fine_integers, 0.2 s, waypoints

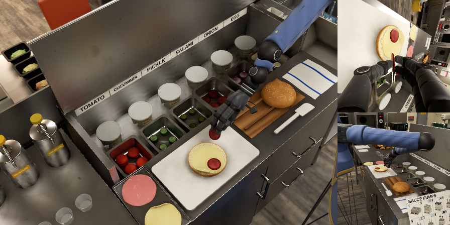R 600 -135 219, 36 69 -63, 29 56 78, 2, tips 0 -13 177, 15 11 178, -15 12 178. Base. Camera 379 702 1369, 30 -57 -77, -92 -39 -7
60019,-13549,21853,6348,25830,12353,182,0,-1321,17699,1517,1051,17838,-1517,1172,17849,0,0,0

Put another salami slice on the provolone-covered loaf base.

58420,-9514,21003,5228,26192,12836,0,0,-1223,17691,1517,1048,17859,-1517,1101,17818,-4,-1,0
